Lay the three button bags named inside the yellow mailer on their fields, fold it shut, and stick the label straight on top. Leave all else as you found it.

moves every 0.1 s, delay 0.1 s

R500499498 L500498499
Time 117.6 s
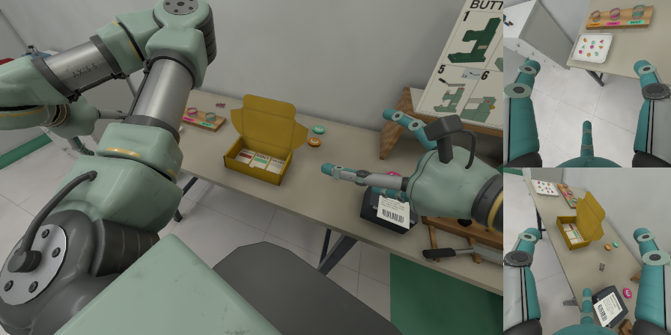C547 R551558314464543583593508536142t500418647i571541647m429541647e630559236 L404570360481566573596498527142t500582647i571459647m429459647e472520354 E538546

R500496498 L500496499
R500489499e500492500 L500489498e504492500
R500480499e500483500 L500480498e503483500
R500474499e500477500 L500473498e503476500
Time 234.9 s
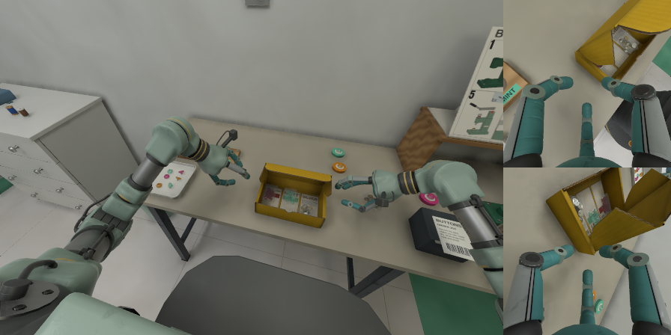C545 R574621350432565533493449586050t500466647i527516646m472517647e620598262 L490613362562577516570456444050t500533647i529484647m472483647e413607313 E516545

R497480505 L507496520480497492500
R496481504498500500500t500501500 L511495519479497492500
R494483504 L516496518480497491500
R494484503499500500500t500501500m500499500e496495511 L523496515482497492500e529492518
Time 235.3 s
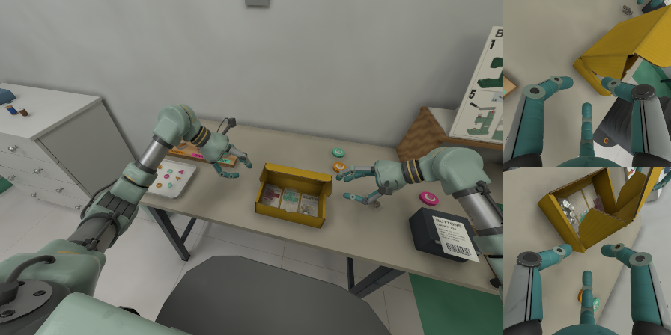C545 R573615351431566531493451587051t500466647i528517646m471517647e620595265 L493612368568573500566438458050t500533647i529484647m472483647e416603318 E516545

R494488501 L526497511485498493500e531495515
R496492500 L520498506490499496500
hold
hold
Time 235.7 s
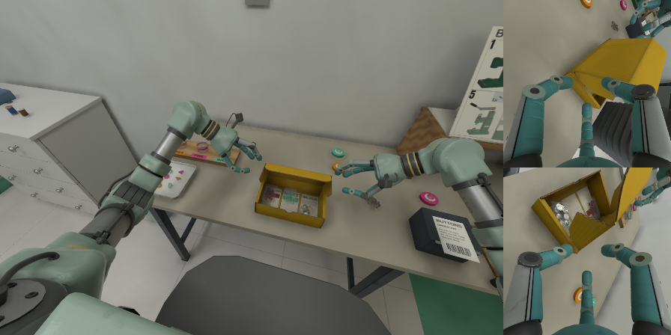C545 R571611352431566530493452588050t500467647i528517646m471516647e619593267 L501611373575565488561425474050t500533647i529484647m472483647e426600323 E516545

L499498498
hold
hold
hold
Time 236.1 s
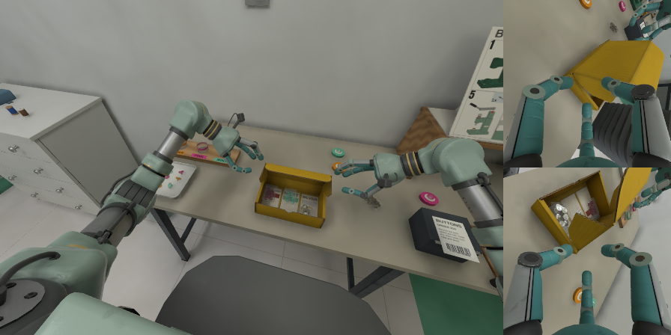C545 R571611352431566530493452588050t500467647i528517646m471516647e619593268 L502611373575565488561425474050t500533647i529484647m472483647e426601323 E516545

R500499498
R501498498 L500499499
hold
hold
hold
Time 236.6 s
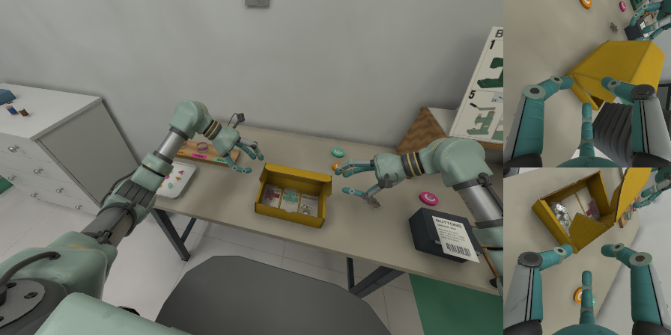C545 R571611352431566530493452588050t500467647i528517646m471516647e619593267 L502611373575565488561425474050t500533647i529484647m472483647e426601323 E516545

R495499499 L504499497
R491499499 L507499494
R488500500 L510499493501499500500
R488500500 L510499493
R488500500 L510499493
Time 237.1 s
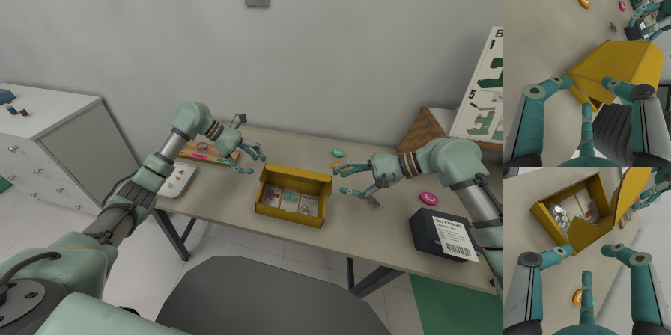C545 R569611352431566530493452588050t500467647i528517646m471516647e619594268 L504612371575565488561425474050t500533647i529484647m472483647e426601323 E516545

R489499500 L510499493
R489499500 L510499494
R489499500 L510499494
R488500500501499500500 L510500494
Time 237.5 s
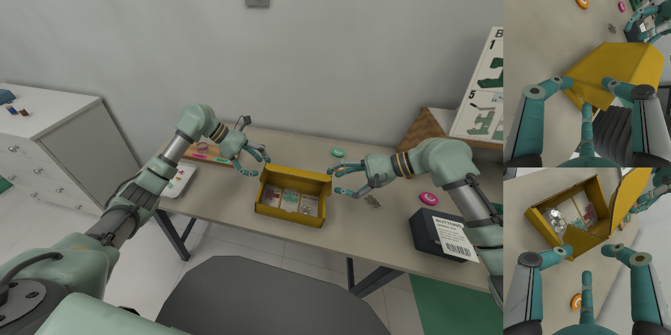C545 R564612353431566530493452588050t500467647i528517646m471516647e617595269 L508612369575565489561425474050t500533647i529484647m472483647e428603322 E516545

R488500500 L510500493501500500500e510506498
R489501498503500499500 L508501492503500499500
R491501496506500498500 L506501491506500498500
R493502493508500498500 L503503491508500497500m499501500
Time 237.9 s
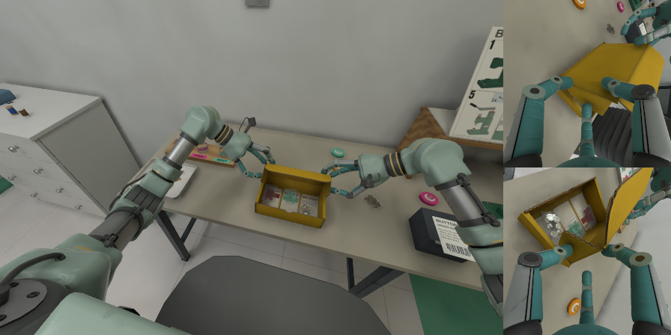C545 R560612353432566531492450586050t500466647i528517646m471516647e616597269 L511613367575565490561426473050t500533647i529484647m472483647e430606321 E516545

R495503492509500498500t500501500 L500502491509500497500
R497504491511500497500 L498504490511500497500
R497504491512500497500 L497504490512500497500
R497505490513500497500 L497505490513500496500m498502500
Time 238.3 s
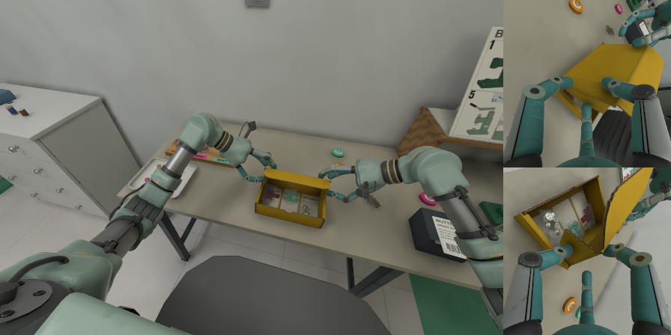C545 R559614351434564539490441580050t500467647i528517646m471516647e616602263 L511614364577563498558428464050t500533647i529484647m472483647e428612315 E516545

R497506490513500497500 L497506490513500496500
R497507490513500496500 L498507491513500496500m498501499e504523477
R497506491513500496500 L498506491512500496500
R498506492511500497500e491520483 L499506492511500496500
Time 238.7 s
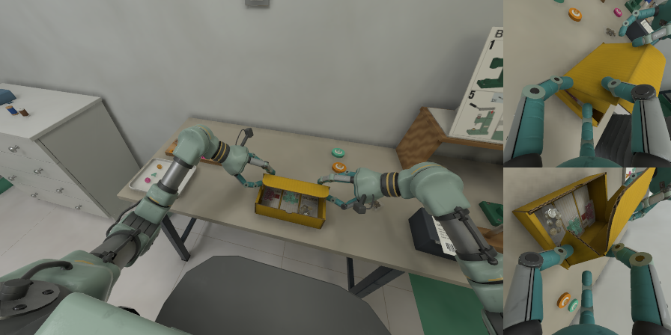C545 R558616348436559549487429569050t500467647i528517646m471516647e615608256 L511616362580559508555432452050t500533647i529484647m471484646e428619307 E516545

R498505494510500498500e491518486 L498505493509500497500
R498503496 L499503496506500498500
R498501498503500499500 Lm500501501
R499499499 L500500499
